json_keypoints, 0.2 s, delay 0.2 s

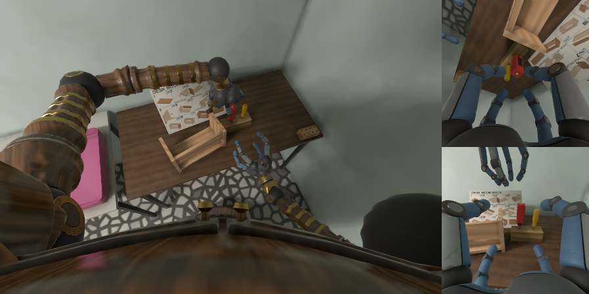R 509 -124 231, 91 41 0, 29 -64 -71, 144, tips 0 -82 179, 81 0 179, 0 82 179, -81 0 179. L 677 -17 340, 25 -14 -96, -20 96 -19, 62, tips 0 41 179, 41 -1 179, -1 -41 179, -41 0 179. Base. Camera 96 1 1076, 42 1 -91, 2 -100 0
{"right": {"points": [400.0, -173.4, 231.1, 485.7, -71.0, 288.7, 533.0, -176.8, 172.3], "thumb": [0.0, -81.8, 178.6], "index": [81.4, 0.1, 178.9], "middle": [-0.2, 82.0, 178.8], "ring": [-81.5, -0.2, 178.7]}, "left": {"points": [647.7, -0.7, 454.6, 669.2, 22.2, 331.8, 685.7, -56.6, 347.3], "thumb": [0.0, 40.6, 179.1], "index": [40.8, -0.5, 179.0], "middle": [-0.5, -40.9, 179.0], "ring": [-40.8, 0.0, 179.0]}, "base": [0.0, 0.0, 0.000]}

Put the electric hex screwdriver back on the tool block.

{"right": {"points": [400.2, -173.6, 231.3, 486.1, -71.3, 288.8, 533.0, -177.0, 172.2], "thumb": [0.0, -81.4, 178.7], "middle": [-0.4, 81.7, 178.7], "ring": [-81.4, -0.3, 178.7]}, "left": {"points": [615.2, 7.7, 477.9, 645.2, 30.7, 356.9, 660.9, -48.1, 373.6], "thumb": [0.0, 40.9, 178.2], "index": [40.2, -0.8, 178.4], "middle": [-0.4, -40.8, 179.0], "ring": [-40.9, 0.1, 179.0]}, "base": [-0.1, 0.1, 0.000]}
